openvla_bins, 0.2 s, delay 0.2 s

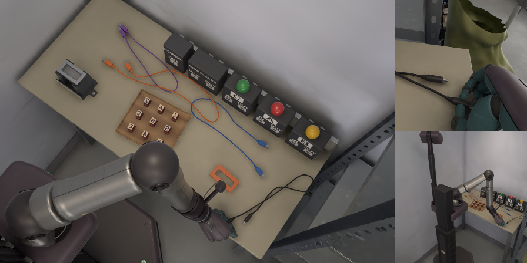R 97 286 1445, 32 8 95, 53 81 -25, 1, tips 18 35 106, 19 57 107, 6 44 66, -10 40 59, -21 40 53. Camera 1461, 0 -29 -96

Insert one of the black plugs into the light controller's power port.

126 126 123 128 129 131 0 128 126 129 127 130 129 128 129 128 127 129 128 128 128 128
